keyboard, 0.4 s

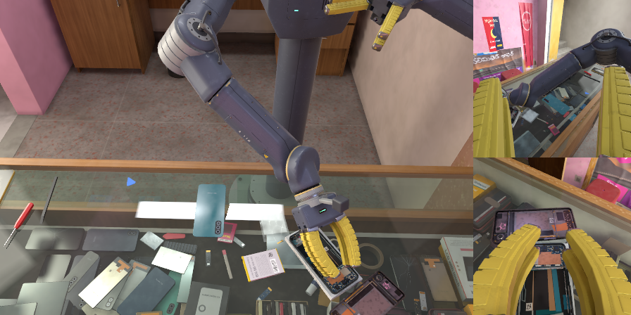R 221 732 355, 37 51 -77, -90 1 -43, 30. L 243 387 739, -76 7 -64, -64 -19 74, 110. Camera 798, 0 74 68, 100 0 0

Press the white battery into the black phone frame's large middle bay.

R> a27 r2 w5 e16 z17
